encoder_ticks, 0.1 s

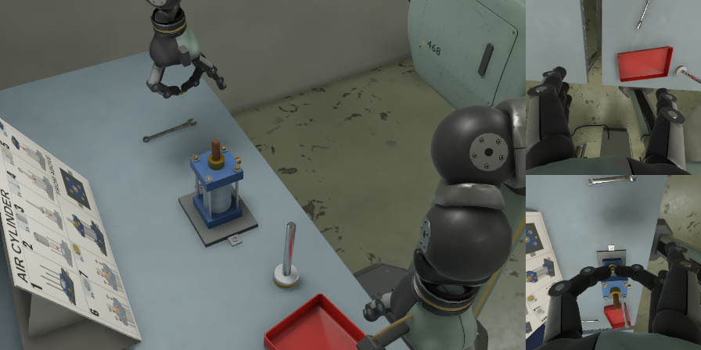R joints 131 40 -137 100 -70 30 -42, 527 -306 229, -8 0 -100, -100 -6 8, 4, tips 0 -12 129, 23 79 145, 0 9 131, -23 79 145. L joints -33 139 32 90 -77 39 -148, 536 401 341, 0 0 -100, 0 -100 0, 126, tips 0 76 145, 23 -74 147, 0 -74 147, -23 -74 147. Torso joints 815. Base. Camera 866 606 996, -35 -60 -72, -88 47 4
3536,2501,491,3184,1254,2390,1574,4,0,-12,129,23,79,145,0,9,131,-23,79,145,1673,3626,2415,3077,1169,2491,368,126,0,76,145,23,-74,147,0,-74,147,-23,-74,147,815,0,0,2048

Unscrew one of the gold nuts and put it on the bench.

3534,2535,462,3171,1248,2377,1523,0,0,-7,126,23,80,145,0,0,126,-23,79,145,1672,3627,2415,3076,1169,2491,368,126,0,76,145,23,-74,147,0,-74,147,-23,-74,147,815,0,0,2048
